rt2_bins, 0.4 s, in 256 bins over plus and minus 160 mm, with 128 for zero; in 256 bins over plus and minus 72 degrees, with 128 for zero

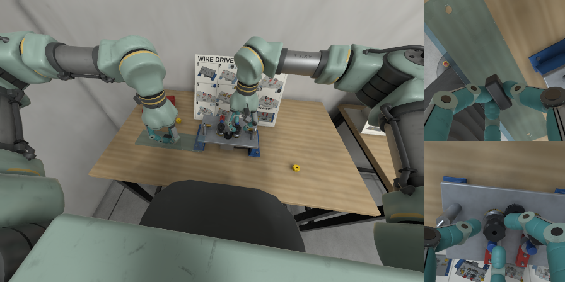R 487 -39 145, -1 0 -100, 41 91 0, 36, tips 0 -26 145, 27 7 145, -18 17 145. L 365 190 172, 0 0 -100, 100 0 0, 9, tips 0 19 146, 7 -6 143, -6 -6 143. Base. Camera 100 12 541, 60 8 -80, 14 -99 0

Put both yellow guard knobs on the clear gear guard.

0 93 81 118 128 128 199 182 128 127 129 127 131 128 126 126 129 159 74 131 128 128 128 236 128 128 128 128 128 128 128 128 128 128 128 128
